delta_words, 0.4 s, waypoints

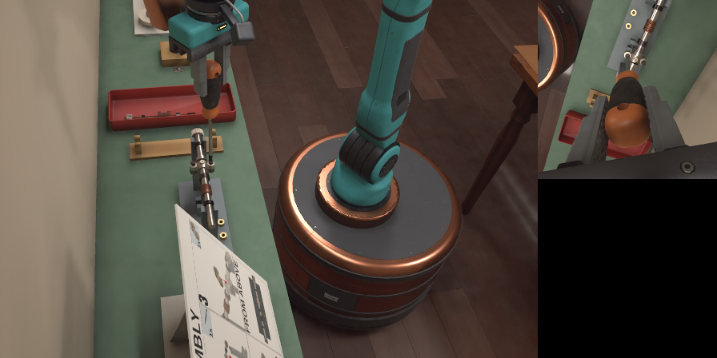R -50 503 631, 1 100 0, -68 0 -73, 31. Camera 1684, 6 75 66, 100 -8 0

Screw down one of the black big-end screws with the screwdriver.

R right 1 up 1 away 4 ccw 56 close 31
